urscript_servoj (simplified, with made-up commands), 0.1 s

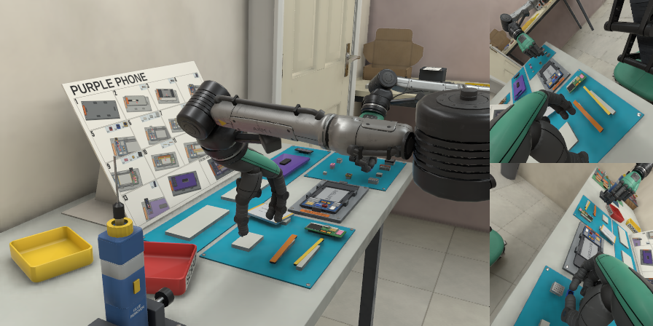R joints 60 49 -53 91 97 -75 -56, 502 -164 877, -1 0 -100, 6 100 0, 1, tips 17 34 106, 18 56 108, 7 44 68, -10 41 61, -21 40 55. L joints 87 49 -79 59 120 -91 -93, 550 298 925, 0 0 -100, 21 98 0, 61, tips 15 -9 124, 24 -84 125, 6 -85 125, -10 -40 66, -21 -39 60. Torso joints 242. Base. Camera 216 945 1263, 46 -83 -31, -87 -49 1
right: servoj([1.0462, 0.8526, -0.9325, 1.5904, 1.6887, -1.3098, -0.9717])
right: rq_move(253)
right: set_thumb([0.017, 0.034, 0.106])
right: set_index([0.018, 0.056, 0.108])
right: set_middle([0.007, 0.044, 0.068])
right: set_ring([-0.010, 0.041, 0.061])
right: set_little([-0.021, 0.040, 0.055])
left: servoj([1.5217, 0.8551, -1.3805, 1.0337, 2.0864, -1.5867, -1.6168])
left: rq_move(94)
left: set_thumb([0.015, -0.009, 0.124])
left: set_index([0.024, -0.084, 0.125])
left: set_middle([0.006, -0.085, 0.125])
left: set_ring([-0.010, -0.040, 0.066])
left: set_little([-0.021, -0.039, 0.060])
set_torso([0.242])
set_base([0.000, 0.000, 0.0000])

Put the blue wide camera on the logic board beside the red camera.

right: servoj([1.0966, 0.7266, -0.9738, 1.5597, 1.6207, -1.2963, -0.8763])
right: rq_move(254)
right: set_thumb([0.018, 0.037, 0.105])
right: set_index([0.018, 0.054, 0.107])
right: set_middle([0.007, 0.044, 0.069])
right: set_ring([-0.010, 0.041, 0.062])
right: set_little([-0.022, 0.040, 0.056])
left: servoj([1.5195, 0.8545, -1.3810, 1.0325, 2.0866, -1.5855, -1.6183])
left: rq_move(93)
left: set_ring([-0.010, -0.040, 0.067])
set_base([0.000, 0.000, -0.0002])
